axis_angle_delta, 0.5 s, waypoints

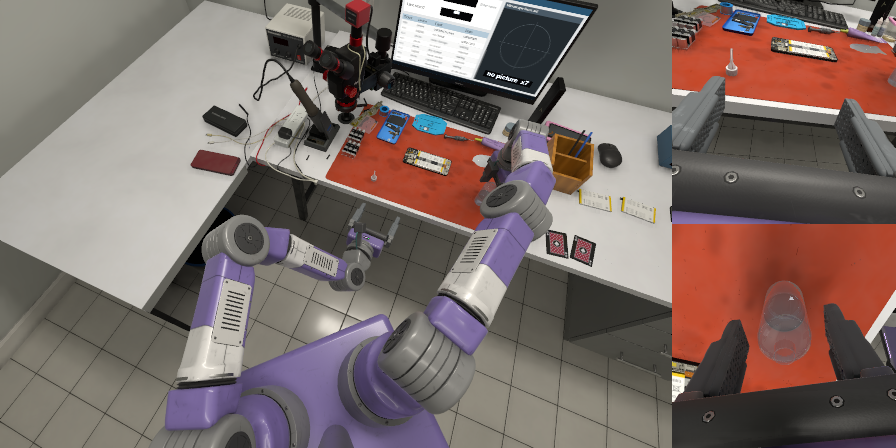R 384 -673 73, 0 0 -100, -96 29 0, 65. L 413 -310 94, 66 -73 -17, -74 -67 0, 94. Camera 30 -24 885, 45 -18 -88, -37 -93 0

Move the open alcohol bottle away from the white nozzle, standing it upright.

right position: -0.1 0.1 1.8; rotation: -0.48 -0.87 -0.14 0.3; gripper: 7.0
left rotation: 0.45 -0.76 -0.47 0.4
